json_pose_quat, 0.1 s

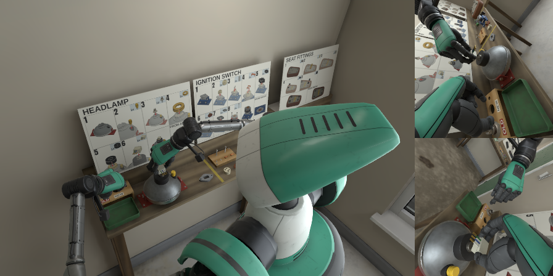R 513 -27 142, 32 -8 -94, 27 96 1, 23, tips 15 27 124, 24 66 125, 7 66 125, -11 43 56, -22 42 51. L 552 158 128, 42 -7 -90, 8 100 -4, 18, tips 15 -24 124, 15 -70 126, 7 -43 74, -10 -40 66, -22 -39 59. Base. Camera -73 428 901, 49 -60 -63, -75 -66 5
{"right": {"position": [0.513, -0.027, 0.142], "rotation": [0.169, 0.133, 0.976, -0.019], "gripper": 0.023, "thumb": [0.015, 0.027, 0.124], "index": [0.024, 0.066, 0.125], "middle": [0.007, 0.066, 0.125], "ring": [-0.011, 0.043, 0.056], "little": [-0.022, 0.042, 0.051]}, "left": {"position": [0.552, 0.158, 0.128], "rotation": [0.217, 0.034, 0.975, -0.027], "gripper": 0.018, "thumb": [0.015, -0.024, 0.124], "index": [0.015, -0.070, 0.126], "middle": [0.007, -0.043, 0.074], "ring": [-0.010, -0.040, 0.066], "little": [-0.022, -0.039, 0.059]}, "base": [0.000, 0.000, 0.000]}

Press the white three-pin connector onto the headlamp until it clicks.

{"right": {"position": [0.513, -0.027, 0.139], "gripper": 0.008, "thumb": [0.017, 0.049, 0.117], "index": [0.022, 0.054, 0.121], "middle": [0.006, 0.056, 0.121]}, "left": {"thumb": [0.015, -0.023, 0.124], "index": [0.015, -0.070, 0.125], "middle": [0.007, -0.043, 0.073], "little": [-0.022, -0.040, 0.059]}}
